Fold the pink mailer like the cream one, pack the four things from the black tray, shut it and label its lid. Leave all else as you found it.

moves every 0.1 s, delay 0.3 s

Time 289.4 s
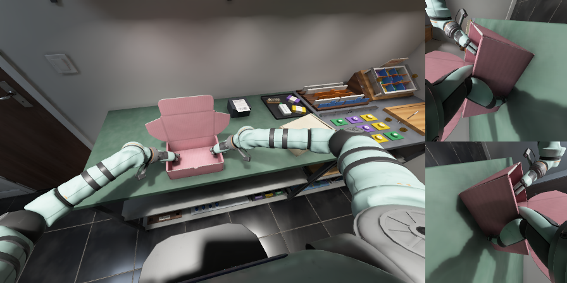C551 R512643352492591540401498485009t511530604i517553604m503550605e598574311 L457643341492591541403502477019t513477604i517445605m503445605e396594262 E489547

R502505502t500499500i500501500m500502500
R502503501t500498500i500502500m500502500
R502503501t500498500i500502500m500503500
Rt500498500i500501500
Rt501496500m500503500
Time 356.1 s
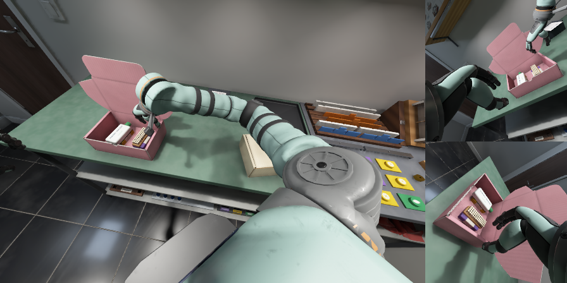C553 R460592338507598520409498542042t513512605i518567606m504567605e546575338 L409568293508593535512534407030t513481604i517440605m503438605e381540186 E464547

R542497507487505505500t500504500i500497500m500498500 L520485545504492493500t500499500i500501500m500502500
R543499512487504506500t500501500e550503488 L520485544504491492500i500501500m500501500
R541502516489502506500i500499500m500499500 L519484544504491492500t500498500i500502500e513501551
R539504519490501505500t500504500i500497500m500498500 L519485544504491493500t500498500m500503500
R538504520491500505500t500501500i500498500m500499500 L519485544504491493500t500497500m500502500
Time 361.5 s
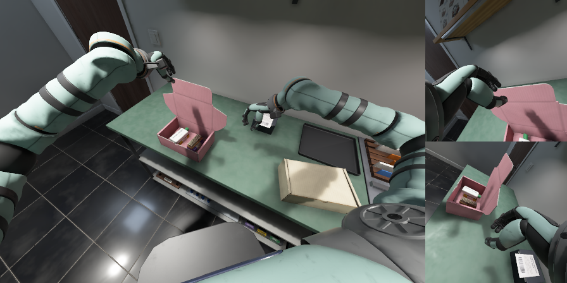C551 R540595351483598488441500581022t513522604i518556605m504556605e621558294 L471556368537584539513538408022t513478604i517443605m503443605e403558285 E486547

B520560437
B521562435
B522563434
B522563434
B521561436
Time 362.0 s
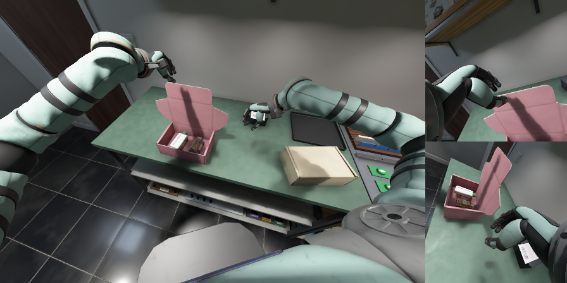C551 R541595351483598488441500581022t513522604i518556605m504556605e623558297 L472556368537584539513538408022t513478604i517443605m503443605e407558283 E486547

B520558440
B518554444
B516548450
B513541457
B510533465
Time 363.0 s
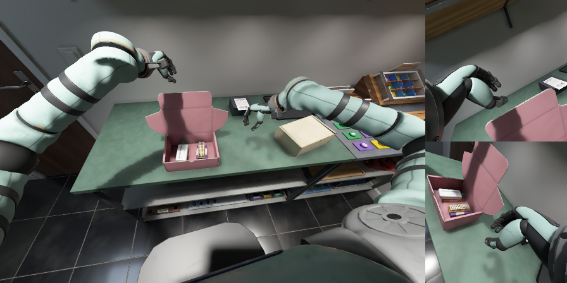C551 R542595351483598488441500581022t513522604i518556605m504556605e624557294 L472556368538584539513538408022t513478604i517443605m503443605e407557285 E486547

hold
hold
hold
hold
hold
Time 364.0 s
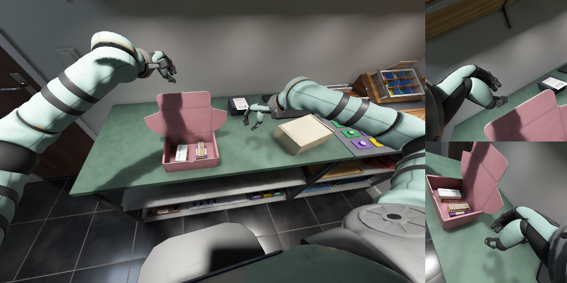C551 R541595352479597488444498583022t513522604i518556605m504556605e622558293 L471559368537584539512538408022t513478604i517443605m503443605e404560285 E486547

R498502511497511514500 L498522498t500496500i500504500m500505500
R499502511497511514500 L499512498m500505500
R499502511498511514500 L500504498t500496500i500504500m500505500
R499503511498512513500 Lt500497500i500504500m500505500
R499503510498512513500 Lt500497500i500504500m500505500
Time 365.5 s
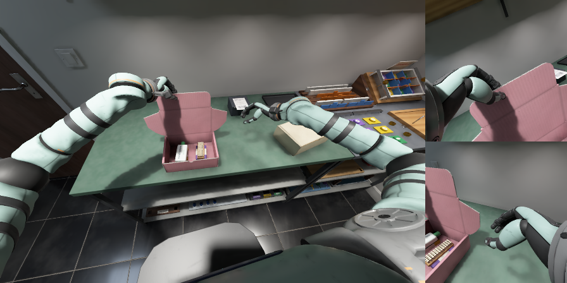C551 R539599365432573497484489598022t513522604i518557605m504556605e622572288 L470575368537584539512538408000t513469605i518455605m503457605e403569281 E486547

R499498498
L499498498500499500500
hold
R499499501499503503500 L499499496503500500500
R498501506498508509500 L500500491509500501500
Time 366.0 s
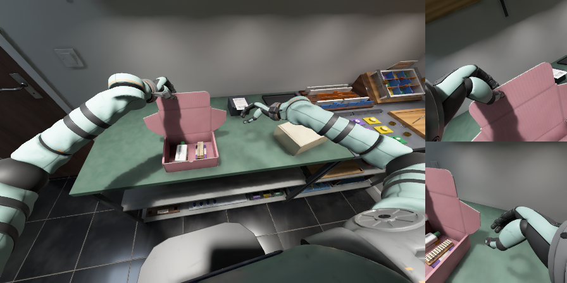C551 R539598365432574497484489598022t513522604i518557605m504556605e622572288 L470575368537584539513537408000t513466603i515455604m503458605e403570281 E486547

R498503509498510513500 L501502485514500502500
R498503510498511514500 L501505480516500502500
R498502510498512514500 L502509478517500502500
R497503511498512514500 L502514479518500502500e498533477
R495503512498511513500 L501519481518500502500t501482492i502516493
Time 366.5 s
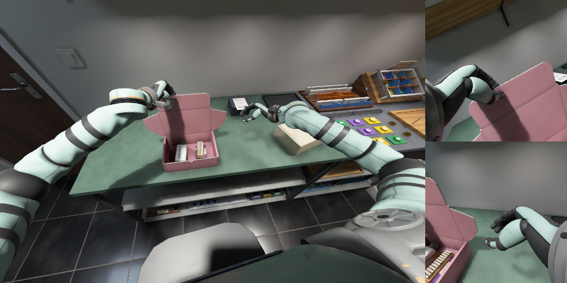C551 R538600368422563504497491600022t513522604i518557605m504556605e621576287 L470575364535578552512551415000t513466603i515455605m502458605e402575278 E486547

R494504512497511513500 L501524485517500503500
R487503509498510511500 L500528490517499503500t501484493i502517493m502510495
R476502504499506507500 L500532495517499502500
R476501502499503503500 L499533499516500502500e516535472
L500529502514500502500e518529477
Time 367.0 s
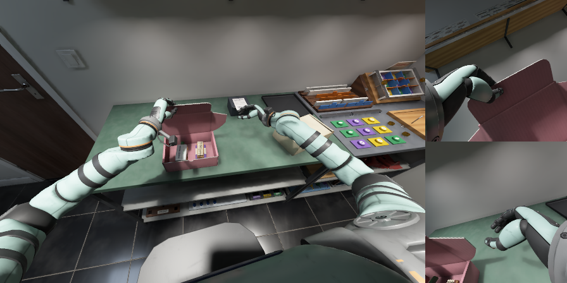C550 R534601377411540520522498598022t513522604i518557605m504556605e611595286 L471582354532554578508580441000t516459601i515451606m502452607e401597264 E486547

R498498500 L501524502512500501500t500480489i497514493e521525481
L501522502511500501500i497511495e521520485
R500498498 L501519502507501501500t501488496i498506498m500509497e515513491
Lt501500500i499500500m500502500e507506496
Lt502501500i500500499m500502499
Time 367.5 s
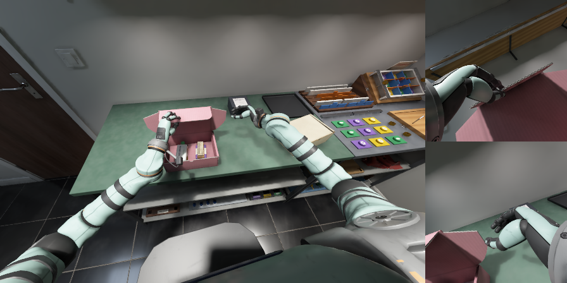C551 R529601376410538522524500597022t513522604i518557605m504556605e605601286 L471592353530533590506593464001t515466604i521455605m503449608e410609252 E486547

Lt502501500i500500499m500503499
L501503501498500500500t502501499i500500499m500503498
Lt501502500i500499500m501502499
Lt500509500i500492500m501496498
Lt499510500i499491499m501498497
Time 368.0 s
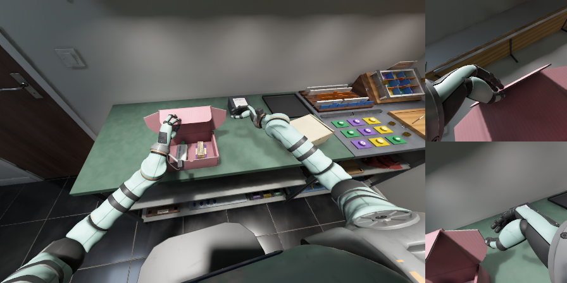C551 R529601376410538522524500597022t513522604i518557605m504556605e606601285 L471596354530529591505595469009t514469604i520452605m502443609e414613249 E486547

Lt498506500i499492499m501500496
L500500500i497495500m501505496
L500500497t499501500i497495500m500504496
L501500491498501500500i498500500m500505497
L502500482496500499500t499502500i500501500m500504498
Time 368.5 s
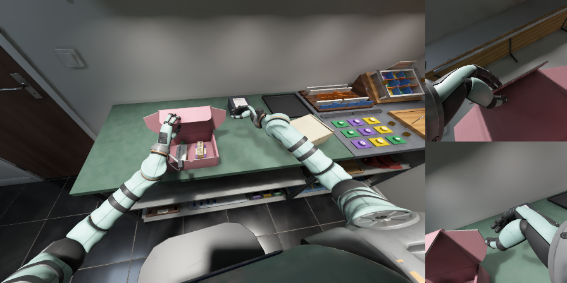C551 R529601376410538522524500597022t513522604i518557605m504556605e605601285 L472596354529529591505595468025t514478604i519442605m504439605e414613249 E486547

L503502473493500499500
L495502473490501496500t499500500i501499500m499498501e485498484
L480499481488501492500t500494499i500501500m499499501e476491486
L471498488487502490500t501493499i500502500m499500501e471486487
L468498490487502489500i500503500e470482488
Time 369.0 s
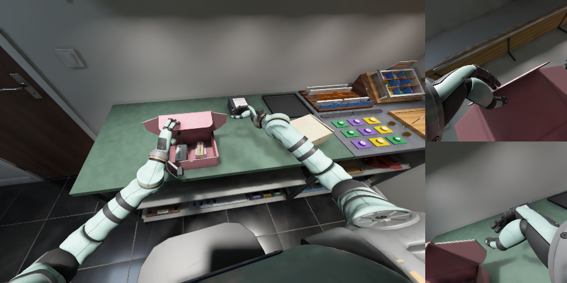C551 R529601376410538522524500597022t513522604i518557605m504556605e605601285 L471597344531537587507591459027t513479604i518441605m504439604e409614242 E486547

L467498490487502489500e469479488
L467497490487501489500e469477487
L468498490487501489500e471474487
L469497490487502489500t500498499i500502499m500503499e472471487
L469497493487502488500t499506501i500500501m500502500e474469488
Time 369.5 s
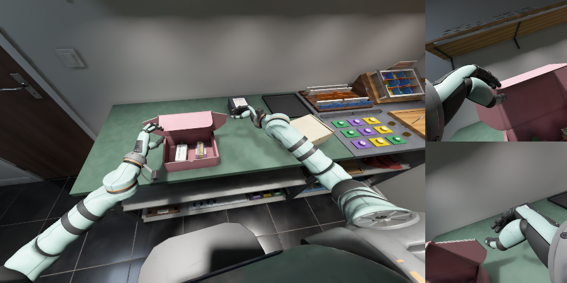C551 R529601376410538522524500597022t513522604i518557605m504556605e606601285 L455596338543550575522575437019t513473603i518443605m503438605e393603235 E486547

L471499496488501488500t499504501i500499500m500500501e477469492
L473500501489501488500t500499500i500502500m500501500e482471497
L476501508489501488500t500503501i500499500m500503500e487475502
L478501514489500487500t500502501m500501500
L481503519490499487500t500503500i500499500m500503500
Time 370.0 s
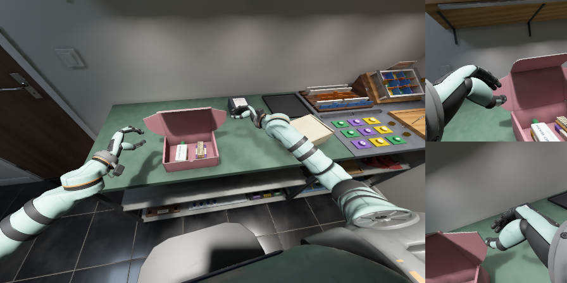C551 R529601376410538522524500597022t513522604i518557605m504556605e606601285 L439596335558555561535551421020t513475604i518444605m503440605e380587229 E486547

L483504524491499487500t500502500m500502500
L485505528491499486500t500501500
L486505529491498486500
L487505529491498486500
L492504528492499487500
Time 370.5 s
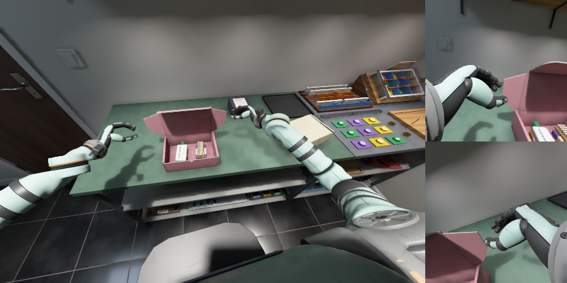C551 R529601376410538522524500597022t513522604i518557605m504556605e606601285 L430599345570550551544527414021t513478604i518444605m503443605e377579235 E486547

L500503526493499489500
L504502518495499492500
R501498499500500501500 L504500507497499497500
hold
hold
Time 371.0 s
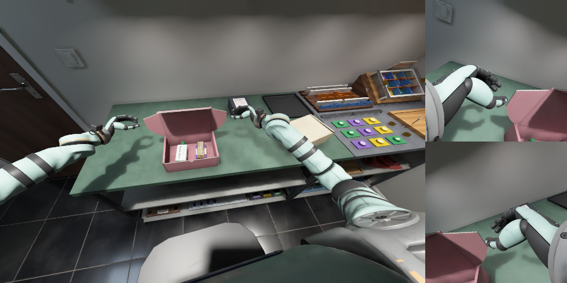C551 R529601376410538522524500597022t513522604i518557605m504556605e606601285 L426602360580538546549502413022t513478604i518444605m503443605e379570251 E486547

hold
R490499499500499500500 L510499497500498500500
R480499499500498500500 L520499496500497500500
R478499498500498500500 L522499498
R480499497t500502500i500498500m500498500 L520498500t500498500i500501500m500503500
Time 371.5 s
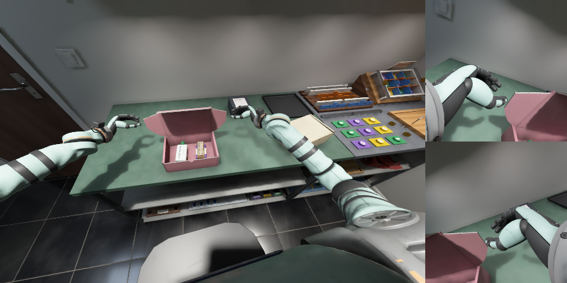C551 R528601376410537522524500597022t513522604i518557605m504556605e606601285 L427602361580538547550500414022t513478604i518444605m503443605e380569253 E486547

R485498496t500504500i500495500m500496500 L515498501t500495500i500504500m500505500
R491498497m500496500 L510498500m500505500
R496498498t500504500i500495500m500495500 L506499499t500496500i500504500m500505500
Rt500503500i500495500m500495500 Lt500496500i500504500m500505500
Rt500503500i500495500m500495500 Lt500496500i500504500m500505500
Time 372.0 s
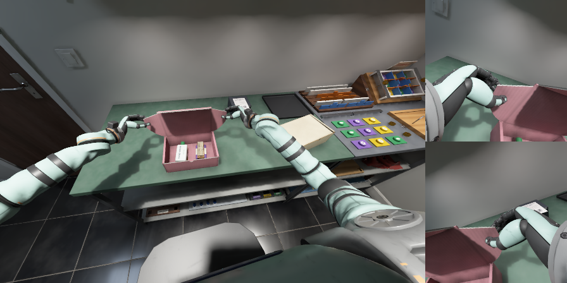C551 R518601375409537520522500598017t513525604i518554605m504554605e599605287 L437602361579538548552500415016t513475604i518446605m503447605e384578253 E486547

R500499499t500503500i500495500m500495500 Lt500496500i500504500m500505500
Rt500504500i500495500m500495500 L500498499t500496500i500504500m500505500
Ri500494500m500495500 Lt500495500i500504500m500501500
Rt499500500i500497500m499500500 Lt500501500i500504500
Rt500508497i500495497m500497498 Li500505500
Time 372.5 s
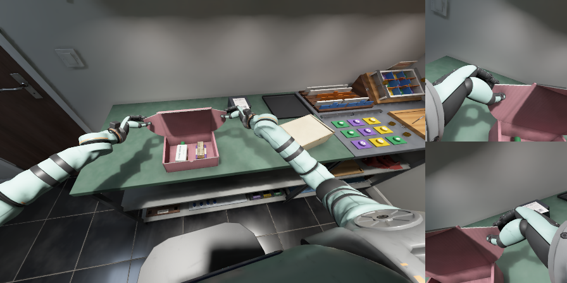C551 R517601375409537520522500598005t513529604i518546606m504547605e597605288 L438602361579538548552500415004t513470605i518452605m503454606e384579254 E486547

Rt502517493i499490495m500495497 Lt500494498i500502499m500504498
Rt503523490i499487493m501493496 Lt501484494i499507496m501507497
Rm500493496 L501498499t503476490i499511494m501509496
R502499499m500492496 L501498499t503476489i499513493m501510495
Ri501486494 L501498499
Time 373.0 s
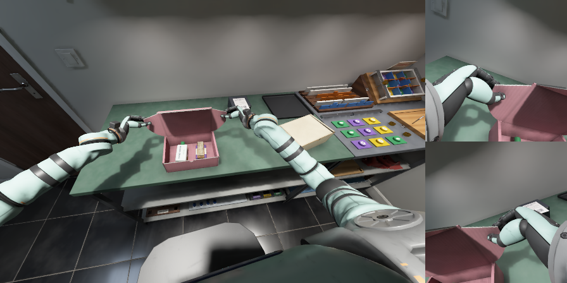C551 R517601375409537520522500598000t513532603i517542605m504545605e597605288 L438602361579538548552500415000t512468604i518456605m503454605e384579254 E486547

hold
R502499500
hold
R501499495500503499500 L502499496500496501500e502508497
R501499488500510498500 L504500489499490501500
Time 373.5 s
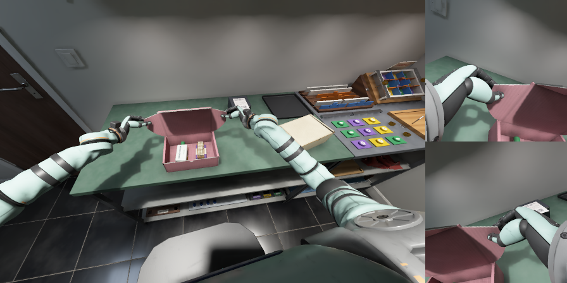C551 R517601375409537520522500598000t513532604i518542605m503544605e598605288 L438602362579538548552500415000t511466604i514456604m504455605e384579254 E486547

R500499483500515497500 L506500484498485502500
R499499482499518497500 L508499484498483503500
R496499483498518496500 L510499486498482503500
R493499484498517496500i498488494m501490495 L512499486497483503500
R490499483498516497500 L515499487497484502500
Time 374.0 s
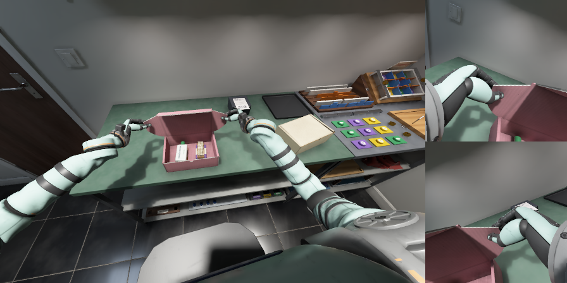C551 R518602369417541537541500591000t512532604i518541605m503545605e587615279 L440602357567541562568500426000t510466604i514457604m504454606e388591249 E486547

R487499482497515497500e462511489 L518499487497485502500t506479491i502514494m500511494
R485500482497513496500e470506494 L521501487496487502500e538529506
R483501482497512496500i495487493e475503496 L523502488496488502500e543528505
R482504480497510497500e479502497 L524505487496489503500e544525503
R481507480497508497500i495485492m502495497e483501497 L525507487496492502500t502477489i499513494e545524499
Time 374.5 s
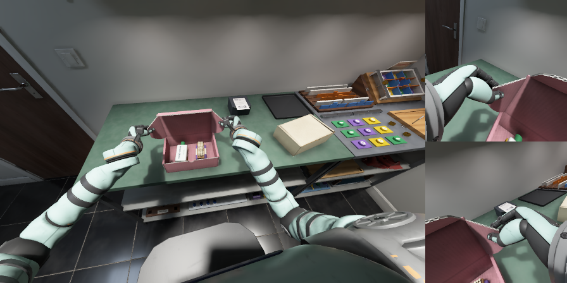C551 R514602361434549557565500576000t514532604i522542605m502542604e568623272 L446602350544548575586500449000t513466604i517456605m505456605e404606250 E486547

R485512480496505497500e493501498 L522512486495495502500t501477489i499512494e536519494
R491518480496501497500e502502493 L517517484495499501500
R495522481496499498500t499519491e507504487 L512522484496501500500t500479490
R496524483e511503486 L509525485497502500500
R496525487 L507525489e499506483
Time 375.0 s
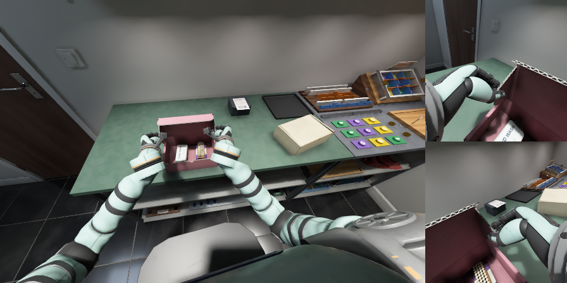C551 R508608352447555564576499565000t516533603i520548606m503544605e562624269 L455608343530555578593501463001t515465604i518451606m505453606e422617248 E486547

R497526491 L505526492t500481491m499513493e503507481
R498521495 L503521495e502506485
R501511499 L499510499m501510495e497502492
R502504502498497500500i496479490 L497503500t500480491i498519492m503505498
Ri496478489 Lt499480491i498521491
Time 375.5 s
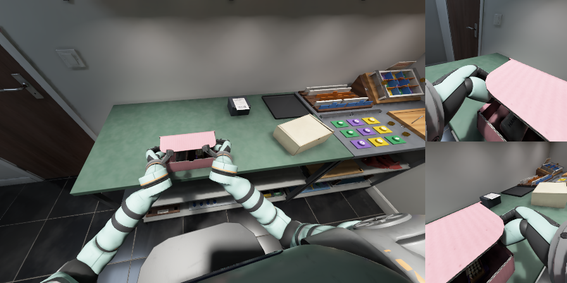C551 R508620345447556564577499564001t514532603i520548607m503543605e568625263 L456620337529557577593502464000t515465604i518450606m501456604e423621239 E486547

L501499501i497520491m501508496
hold
Rt501521491i499481491 Li497517493
Rt500517494i499485494m501496498 L502499500t499489496i498509497m501504498
Rt500514495i499487494m501497498 L501499500t501500500i501500500m501500500
Rt499512496i501489495 Lt500501500i504498500m500499500
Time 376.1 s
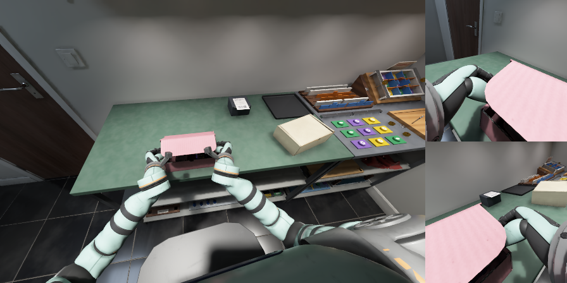C551 R510620345447557563576499565000t514531603i517545606m503543604e570625262 L455621336529557576593501463000t515466604i519452606m503455605e423621238 E486547

R499500500t499510497i503491497m500498499 L500499499t500501500i502498500m500498500
Rt498509498i502491497 Lt500501500i501498500m500498500
Rt497508498m500499500 Lt500502500i501497500m500497500
Rt497507498 L500498498t499510500i500492500m500490500
L500498496t498512500i500489499m500489500
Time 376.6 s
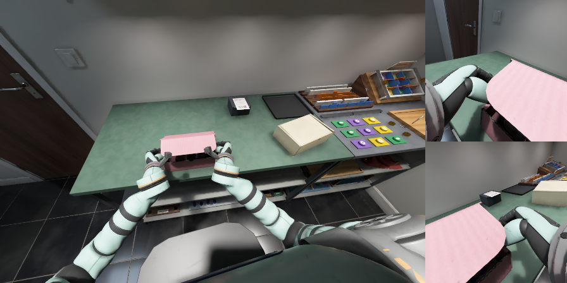C551 R509621345447557562576499565001t514531604i517546606m504544604e570625262 L455621336531558576593501462004t515468604i518450606m503454605e422621237 E486547

L501499492t498509500i499493499m500491500
Ri499491497 L502499486i499498500
Rt496507498m499500500 L502498482
L502498480e498502485
L493497482i500501500e490499485
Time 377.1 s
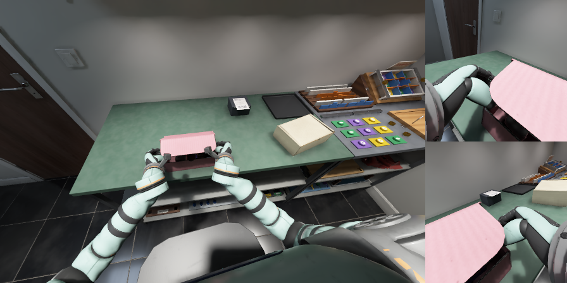C551 R509621345446558562575500566002t514531604i518546606m504544605e570625262 L455621333531558576592500462026t513479604i518440605m503442605e422622234 E486547

Rt499507497m500498499 L475494485e478494483
L470489492498504501500t500506500i500495500m500495500
Rt498507498 L482482500495510504500t500511500i500489500m500489500
L492478504494514506500t500516500i500485500m500485500
L496476505493515507500t500514500i500486500m500486500e474482519
